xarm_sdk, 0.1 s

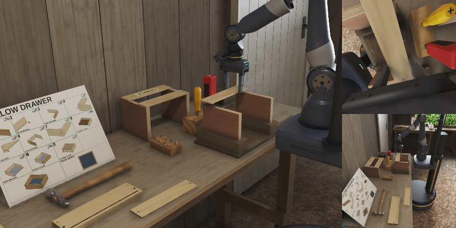R 389 96 195, 0 1 -100, 100 -3 0, 55. Base. Camera -505 1462 714, 63 -69 -36, -75 -66 -3
arm.set_servo_cartesian([389.2, 96.4, 194.6, -179.8, -0.4, 88.5])
arm.set_gripper_position(424)
base.move(0.0, 0.0, 0.0)

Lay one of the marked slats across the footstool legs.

arm.set_servo_cartesian([393.5, 73.5, 192.4, -180.0, 0.0, 88.5])
arm.set_gripper_position(347)
